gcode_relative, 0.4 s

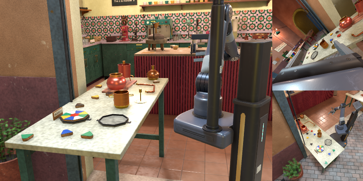R 282 -217 1100, 74 67 -7, 58 -69 -44, 110. Base. Camera -632 1149 1337, 71 -65 -26, -68 -73 -3

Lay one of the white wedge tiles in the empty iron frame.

G91 G1 X1.0 Y-0.8 Z-0.4
M100 (base) 74.9 -105.8 7.2
